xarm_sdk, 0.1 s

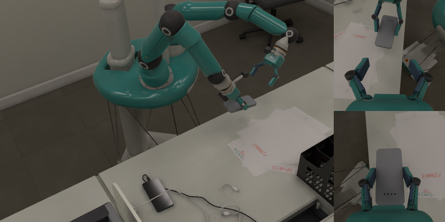R 464 -230 130, 40 37 -84, 66 -75 -2, 66. L 537 -117 172, -46 -58 -67, -79 62 0, 96. Camera 581 -1623 1276, -24 72 -65, 97 25 -8
right.set_servo_cartesian([464.2, -230.4, 129.6, -178.7, -33.1, 40.6])
right.set_gripper_position(587)
left.set_servo_cartesian([537.0, -116.7, 172.0, -179.9, -47.7, -128.1])
left.set_gripper_position(850)

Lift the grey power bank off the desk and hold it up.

right.set_servo_cartesian([476.8, -203.0, 136.1, -179.2, -37.2, 47.3])
right.set_gripper_position(485)
left.set_servo_cartesian([537.0, -116.7, 172.1, -179.9, -47.7, -128.1])
